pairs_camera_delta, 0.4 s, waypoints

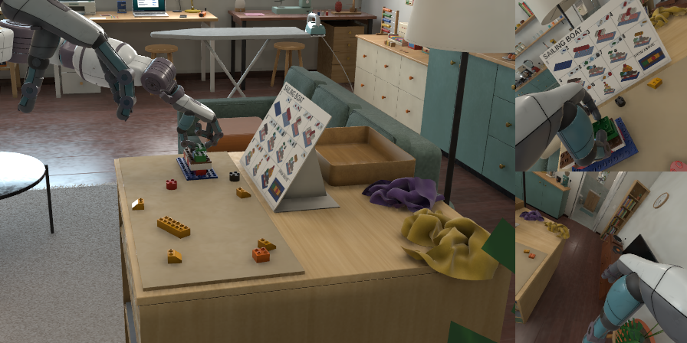R -265 -99 979, -3 94 34, 100 3 0, 119, tips 21 -14 152, 30 130 154, 6 130 155. L -173 -72 2038, -2 93 36, -96 9 -27, 13, tips 25 -34 134, 26 -79 136, 9 -55 79. Base. Camera 736, 2 -94 -35

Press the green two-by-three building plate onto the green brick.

R: position x=+0 y=+0 z=+0 thumb thumb_x=+0 thumb_y=+0 thumb_z=+0 | L: position x=-1 y=+3 z=+2 rotation rx=-0.8 ry=-1.2 rz=-0.5 grip=-13 thumb thumb_x=+1 thumb_y=-17 thumb_z=-8 index index_x=+3 index_y=+17 index_z=-9 middle middle_x=+0 middle_y=+0 middle_z=+0 | base forward=+0 left=+0 turn_left=+0.0
